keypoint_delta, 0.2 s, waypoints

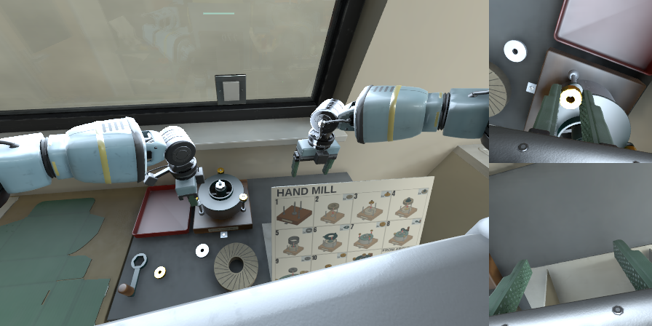R 218 472 432, 1 100 -1, 100 -1 9, 97. L -157 490 340, 0 100 0, -22 -1 98, 23. Base. Head -12 45. Camera 1433, 0 71 71, 100 0 0

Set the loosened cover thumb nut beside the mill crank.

R500500500499500500499500500 L473511472514500492486500508 B500500500 E500500
